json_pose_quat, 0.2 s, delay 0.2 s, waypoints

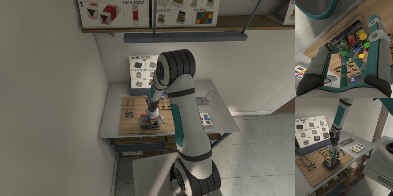R 496 55 115, 1 -1 -100, 99 -12 1, 17, tips 0 -15 147, 91 -29 145, 10 13 147, -10 15 146, -91 -29 145. Base. Camera 18 174 961, 63 -11 -76, -17 -99 0
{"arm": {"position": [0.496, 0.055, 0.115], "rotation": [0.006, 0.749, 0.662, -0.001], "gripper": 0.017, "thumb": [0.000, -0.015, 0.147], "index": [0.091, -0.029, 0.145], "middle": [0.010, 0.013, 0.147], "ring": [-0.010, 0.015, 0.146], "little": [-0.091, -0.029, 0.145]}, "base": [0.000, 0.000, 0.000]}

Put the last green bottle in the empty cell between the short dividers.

{"arm": {"position": [0.496, 0.054, 0.095], "rotation": [0.001, 0.750, 0.662, -0.001], "gripper": 0.002, "thumb": [0.000, -0.010, 0.144], "index": [0.090, -0.029, 0.145], "middle": [0.006, 0.008, 0.144], "ring": [-0.007, 0.011, 0.144]}, "base": [0.000, -0.001, 0.000]}
